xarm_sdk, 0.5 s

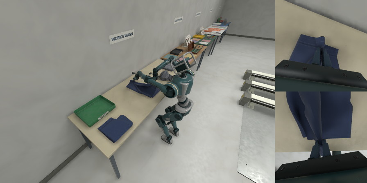R 384 50 161, -3 7 -100, 22 -97 -8, 11. L 739 124 95, 56 13 -82, 23 -97 0, 7. Base. Camera -388 1191 1110, 54 -56 -62, -73 -69 -2
right.set_servo_cartesian([383.7, 49.5, 160.8, -175.6, 0.8, 13.0])
right.set_gripper_position(83)
left.set_servo_cartesian([738.9, 123.9, 95.1, -179.9, -35.3, 13.2])
left.set_gripper_position(55)
base.move(0.0, 0.0, 0.0)

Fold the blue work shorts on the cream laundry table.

right.set_servo_cartesian([383.4, 49.5, 161.1, -175.6, 0.7, 13.0])
right.set_gripper_position(43)
left.set_servo_cartesian([738.8, 123.9, 95.5, -180.0, -35.3, 13.3])
left.set_gripper_position(56)
base.move(1.8, -10.1, 0.3)
